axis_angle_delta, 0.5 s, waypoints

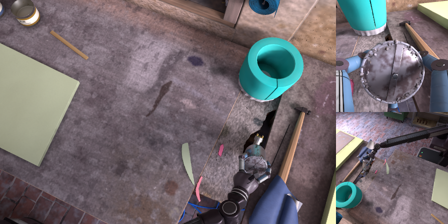R 755 919 94, 15 92 -36, 80 -33 -51, 76, tips 0 -46 146, 36 24 146, -41 27 146. Camera 526 609 1206, -13 30 -94, 91 42 0

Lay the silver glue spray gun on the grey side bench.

position: 0.1 0.1 3.4; rotation: 0.99 0.13 -0.09 1.1; gripper: 6.2; thumb: 0.0 1.9 -0.4; index: -3.1 -1.9 -1.2; middle: 3.5 -1.8 -1.1
